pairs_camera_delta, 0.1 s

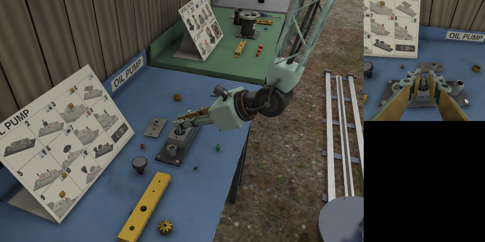R 1 4 999, -73 20 66, 49 -53 70, 20. Camera 700, -1 -80 -60

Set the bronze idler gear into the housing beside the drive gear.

position x=+2 y=-9 z=-19 rotation rx=+0.0 ry=+0.2 rz=+0.0 grip=+35
